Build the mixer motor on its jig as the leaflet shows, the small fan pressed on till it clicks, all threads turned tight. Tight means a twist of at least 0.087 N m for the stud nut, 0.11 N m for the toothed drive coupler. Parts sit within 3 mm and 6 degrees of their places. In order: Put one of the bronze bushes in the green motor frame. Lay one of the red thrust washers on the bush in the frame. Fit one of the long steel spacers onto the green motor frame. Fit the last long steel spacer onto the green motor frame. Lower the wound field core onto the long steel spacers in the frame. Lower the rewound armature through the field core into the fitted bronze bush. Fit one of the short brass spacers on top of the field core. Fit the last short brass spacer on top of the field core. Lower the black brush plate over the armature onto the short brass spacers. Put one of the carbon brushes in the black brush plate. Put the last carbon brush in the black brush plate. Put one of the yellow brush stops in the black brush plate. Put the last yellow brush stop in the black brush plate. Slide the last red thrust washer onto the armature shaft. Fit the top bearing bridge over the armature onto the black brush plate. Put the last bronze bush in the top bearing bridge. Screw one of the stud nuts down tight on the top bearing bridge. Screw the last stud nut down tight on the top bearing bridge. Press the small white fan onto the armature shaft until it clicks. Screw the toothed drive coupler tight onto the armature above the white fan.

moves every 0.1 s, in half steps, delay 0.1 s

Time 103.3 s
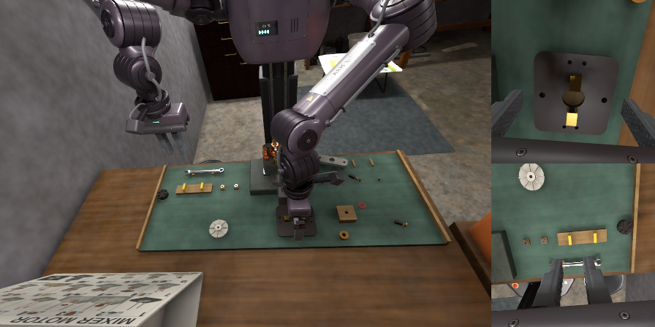C547 R444599359500600500400500504022e405510420 L517647333500600500497500400110e568544376

L502518502
hold
hold
L502498502500500502476
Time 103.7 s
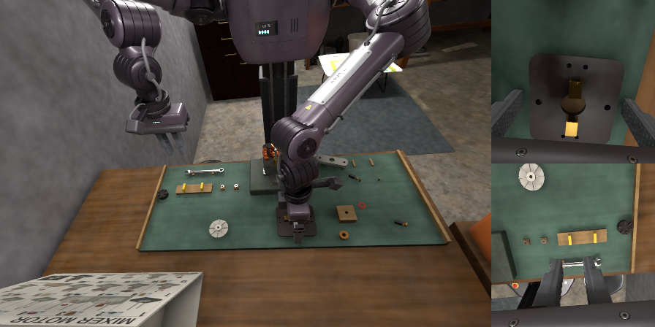C547 R444599359500600500400500504022e405510420 L516649333500600500497500400110e568546376

L502498502
hold
hold
hold
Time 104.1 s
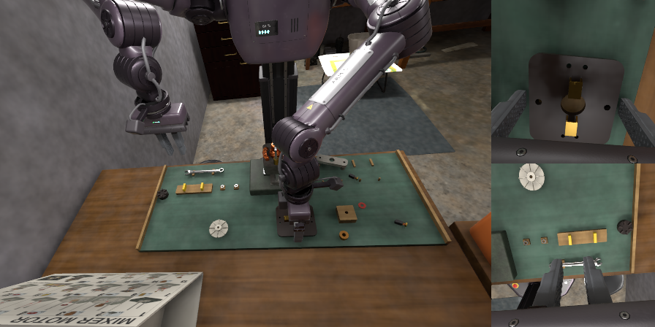C547 R444599359500600500400500504022e405510420 L516649333500600500497500400096e568546376

hold
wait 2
L502474506500500500490
L500450510
L498428516e512456500
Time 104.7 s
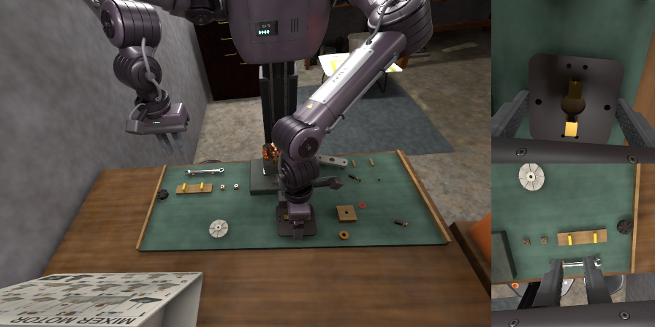C547 R444599359500600500400500504022e405510420 L516647333500600500497500400094e569544376

L498414524e514444502
L496406528
L494406530
L494406528e506436510
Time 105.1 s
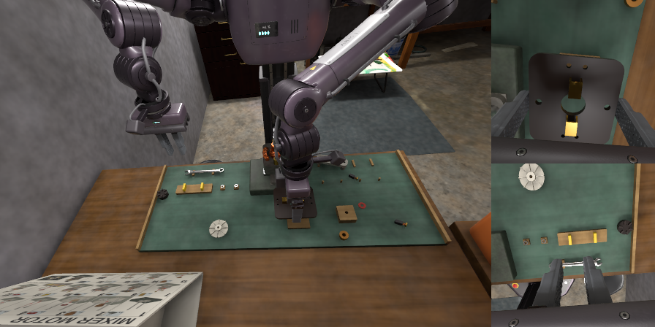C547 R444599359500600500400500504022e405510420 L515627338500600500497500400094e575530376

L496408530e500422516
L492410536e500426520
L491414546e500434524
L489422556e502440526
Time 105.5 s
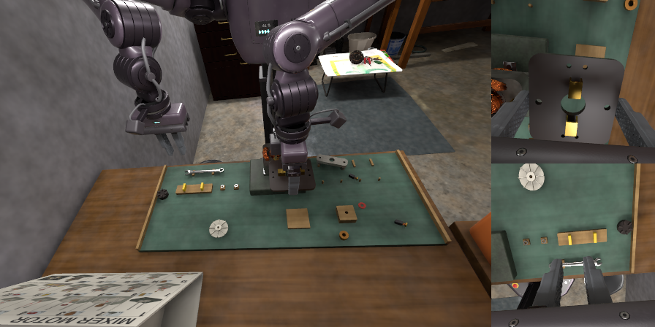C547 R444599359500600500400500504022e405510420 L514609344500600500497500400094e576517379

L487436568e502444526
L483458580e500456522
L479480586e500476512
L481510580e498502500
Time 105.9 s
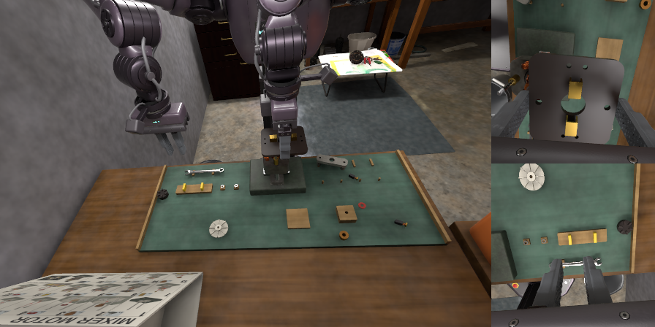C547 R444599359500600500400500504022e405510420 L510595361500600500497500400094e578503386

L485530566e494514492
L492538540
L498534514
L500520504
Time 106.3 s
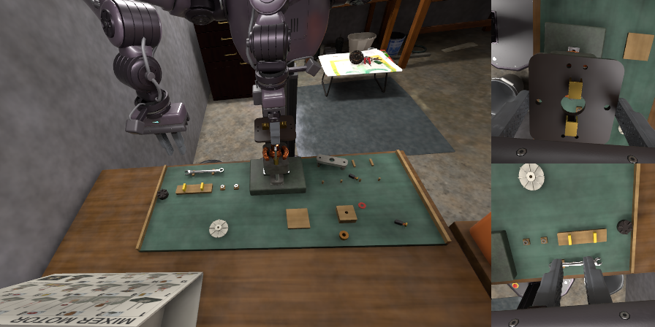C547 R444599359500600500400500504022e405510420 L507601373500600500497500400094e577507384

L502504502
hold
hold
L502508502
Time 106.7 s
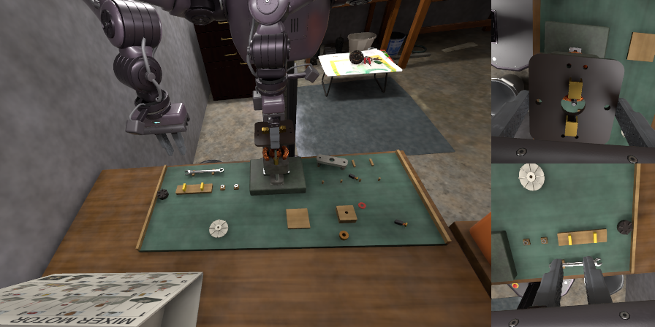C547 R444599359500600500400500504022e405510420 L507603373500600500497500400094e577507383

L504518500
L504522500500500502500
L502520502
L502518504
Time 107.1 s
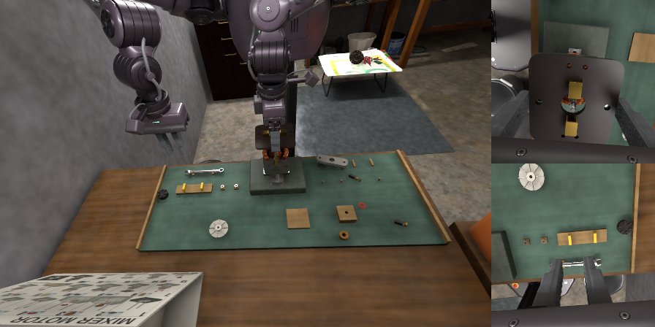C547 R444599359500600500400500504022e405510420 L507607372499600501497501400094e577510382

L502514502
L502508502
hold
hold
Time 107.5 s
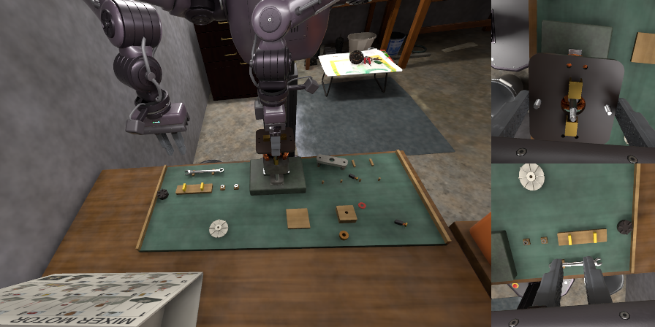C547 R444599359500600500400500504022e405510420 L507610372499600501497501400094e576511382

hold
L502518502
L502538502
L502536502
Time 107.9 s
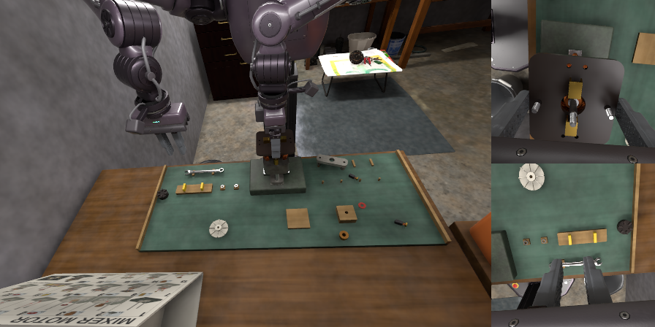C547 R444599359500600500400500504022e405510420 L507613372499600501497501400094e576512381

L502524504
L502512504
hold
hold
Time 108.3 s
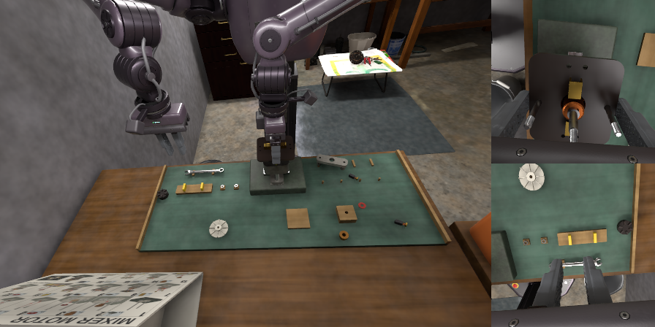C547 R444599359500600500400500504022e405510420 L507617372499600500497500400094e575515380

hold
L502500502500500500510
L502500502500500500509
hold
hold
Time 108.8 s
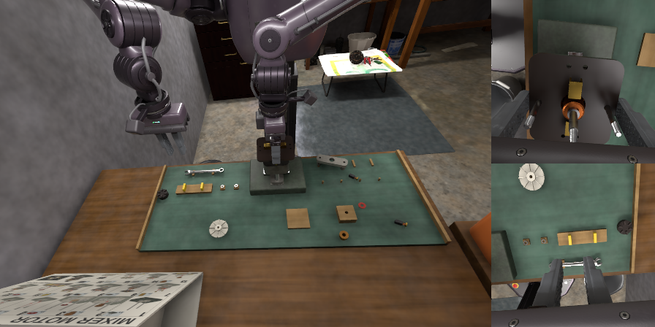C547 R444599359500600500400500504022e405510420 L507617373499600500497500400101e575515380

L502496502
L502474502e500482506
L502450502e506468512
L502434504
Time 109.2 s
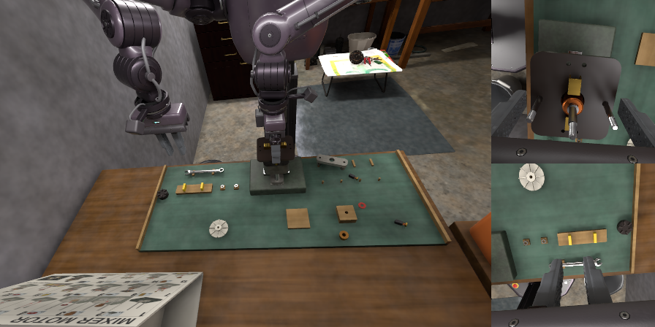C547 R444599359500600500400500504022e405510420 L507614372499600500497500400103e575514380

L506428504500502500500
L520430500500506500500
L538438498500512500500
L566454493500520500500
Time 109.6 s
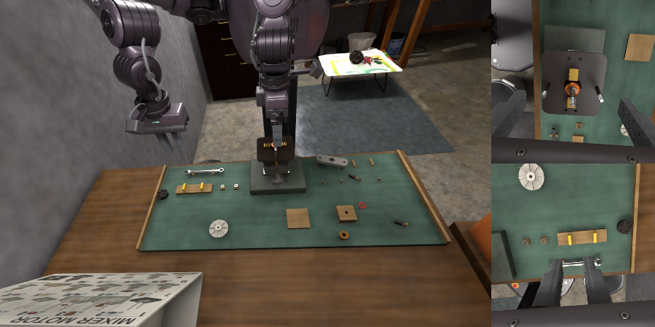C547 R444599359500600500400500504022e405510420 L510599372499600500494500400103e579506384

L588474491500528500500e570478529
L594506491500530498500
L590534493500528498460
L578558493500526500460
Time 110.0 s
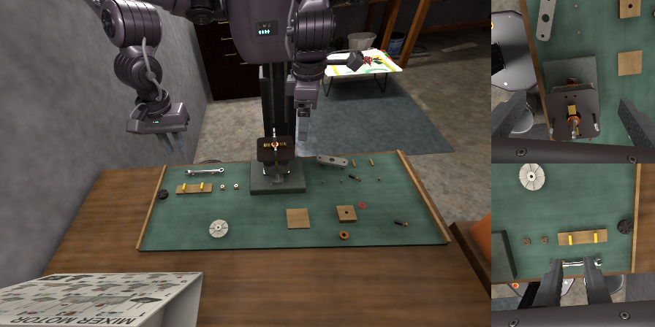C547 R445599359500600500400500504022e405510420 L528596369500600500473500404103e595502390

L570572493500524500460
L568576493500522500500e534528502
L566574495498520500500e530530502
L566572495498520500460e532540500
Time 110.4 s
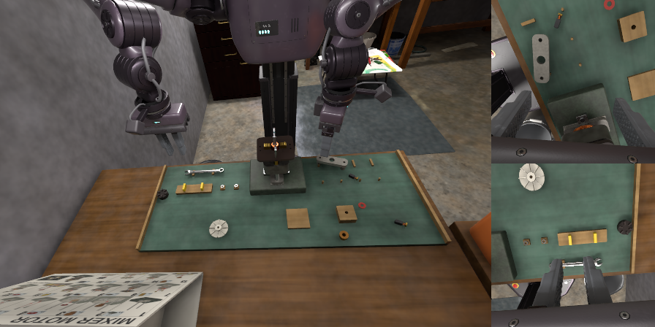C547 R444599359500600500400500504022e405510420 L544612367499600501456500410084e606508390

L568574495498520500460e546560501
L568574493498522500460e550578503
L568574493500522500500e550582509
L562570493500520500500e542572513
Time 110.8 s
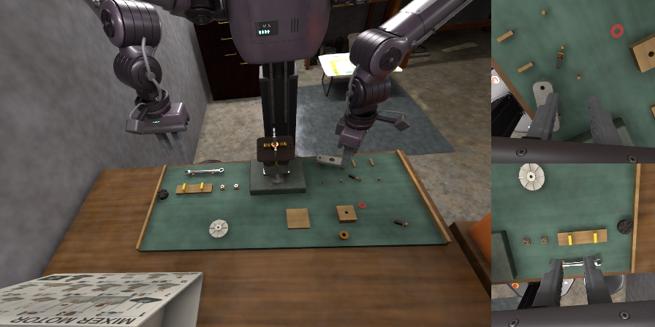C547 R444599359500600500400500504022e405510420 L559629365499600500441500419026e616521391

L554564495498518500500e536568518
L536552498498512498500e524558512
L518538500e508532502
L506520500
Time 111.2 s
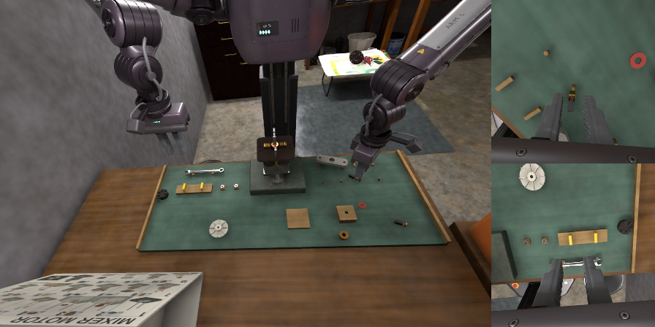C547 R445599359500600500400500504022e405510420 L569644364500600500433500426022e625537395

hold
hold
hold
hold
hold
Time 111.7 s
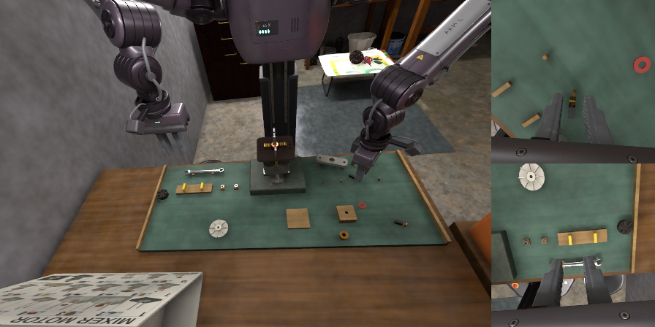C547 R445599359500600500400500504022e405510420 L569644364500600500433500426022e625537394

hold
L498498502
hold
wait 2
L500514502
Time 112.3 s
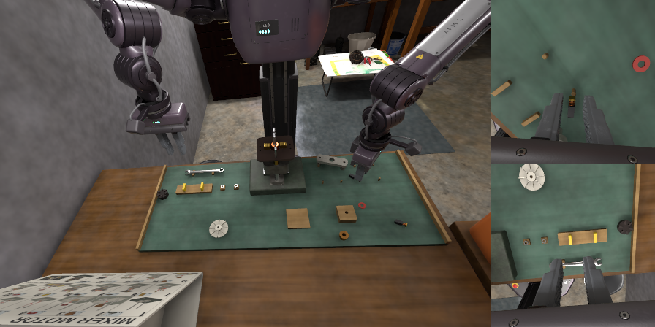C547 R445599359500600500400500504022e405510420 L569644364500600500433500426022e625537394

L500526502500502500500
L502526502
L500518502
L500510504
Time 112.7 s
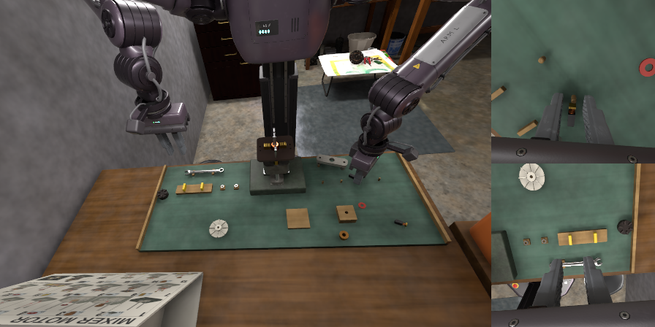C547 R445599359500600500400500504022e405510420 L569649364500600500432500426022e624539393

hold
hold
L500498502500500502484
hold
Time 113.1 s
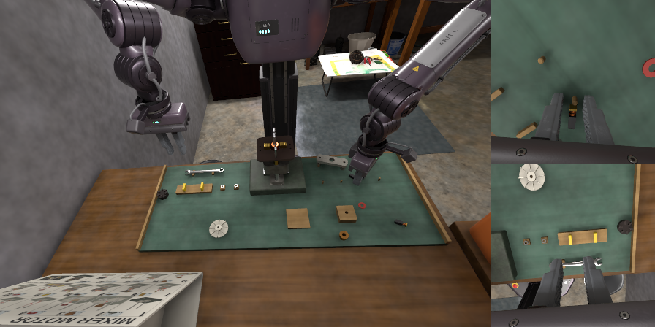C547 R445599359500600500400500504022e405510420 L569650364500600500432500427022e623540393

hold
hold
hold
hold
L502498502498500500497
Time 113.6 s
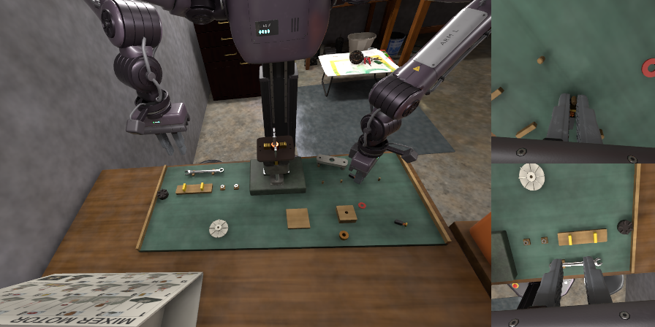C547 R445599359500600500400500504022e405510420 L569650364499600500432500427007e624540393

hold
hold
R484498502 L494474502500504498500
R468498502 L486446504500512498500
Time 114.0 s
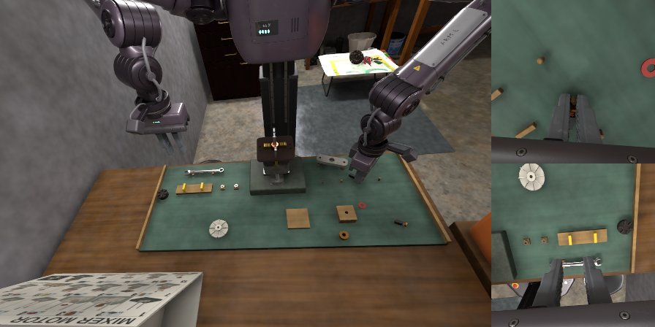C547 R444599359500600500400500504022e405510420 L569650364500600500432499427007e624540394

R456498505 L468424506500528500500
R452500505 L456414509502540500500
R460500502 L448410507500544500500e472450484
R472498502 L446410505500546500500e468446484
